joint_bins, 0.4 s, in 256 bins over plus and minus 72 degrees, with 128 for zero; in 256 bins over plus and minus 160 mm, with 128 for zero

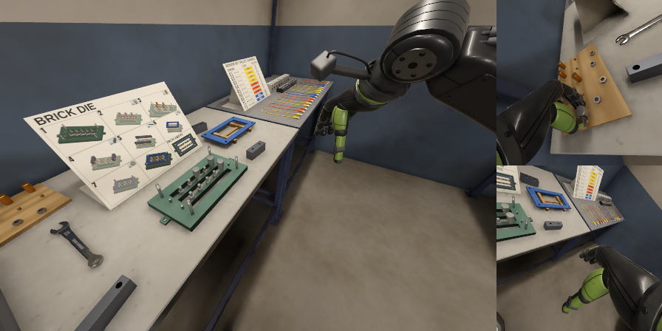R joints 111 48 -74 112 82 -98 61, 456 -181 231, 0 0 -100, 100 0 0, 96, tips 15 -12 123, 21 106 124, 4 106 125, -13 107 122, -28 104 102. L joints 87 97 -82 44 121 -78 -68, 283 745 44, 0 0 -100, -97 23 0, 18, tips 15 -29 124, 24 -62 125, 6 -62 126, -10 -41 65, -21 -39 59. Torso joints 310. Base. Camera 106 2 441, 78 0 -62, 0 -100 0

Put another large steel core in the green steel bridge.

128 128 128 128 128 128 128 255 128 128 128 128 128 128 128 128 128 128 128 128 128 128 128 128 128 130 128 126 126 129 6 128 124 127 127 132 127 128 132 127 128 128 126 128 128 127 128 128 128 128
